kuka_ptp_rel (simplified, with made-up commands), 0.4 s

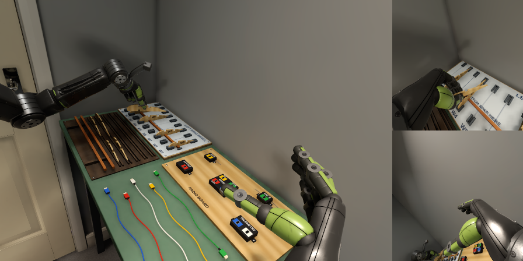R joints 2 24 34 118 -74 61 -150, 417 -275 288, 19 98 7, 94 -20 26, 96, tips 15 -12 123, 21 106 124, 4 106 125, -13 107 122, -28 104 102. L joints 32 39 -14 92 12 -85 81, 587 424 76, 37 -14 -92, -42 -91 -2, 1, tips 15 -40 124, 21 -56 124, 5 -55 122, -10 -40 66, -21 -39 59. Torso joints 453. Base. Camera 174 -407 484, 57 67 -49, 79 -61 9

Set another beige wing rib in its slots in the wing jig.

R: PTP_REL {A1 -0.09, A2 -0.02, A3 0.10, A4 0.16, A5 0.03, A6 0.01, A7 0.05}
L: PTP_REL {A1 8.90, A2 -7.38, A3 -2.90, A4 -17.94, A5 -13.34, A6 -0.55, A7 11.68}
L: GRIP(0.5)
